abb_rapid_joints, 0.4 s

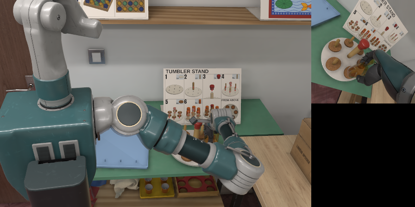R joints -43 58 35 98 60 -45 2, 361 -557 1025, -3 -5 -100, 98 -21 -1, 40, tips 15 18 124, 24 73 125, 6 72 125, -10 43 56, -22 42 51. Torso joints 917. Base. Camera -535 -111 1867, 81 -18 -56, -19 -98 4
MoveAbsJ [-43.3,57.6,35.1,98.2,60.1,-45.2,2.3], vmax, fine, tool0;
g_MoveTo 39.5;
Set_thumb [15.1,18.0,124.3];
Set_index [24.1,72.7,125.3];
Set_middle [6.5,72.4,125.3];
Set_ring [-10.0,43.2,55.7];
Set_little [-21.9,41.7,50.5];
Set_torso [917.5];
Set_base [0.0,0.0,0.0];

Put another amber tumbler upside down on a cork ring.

MoveAbsJ [-41.0,57.0,30.6,95.8,58.9,-42.2,1.8], vmax, fine, tool0;
g_MoveTo 24.6;
Set_thumb [16.1,33.5,121.5];
Set_index [22.9,63.6,123.4];
Set_middle [6.3,64.6,123.2];
Set_ring [-10.1,43.4,55.6];
Set_little [-21.1,40.9,51.2];
Set_base [0.1,0.0,0.0];
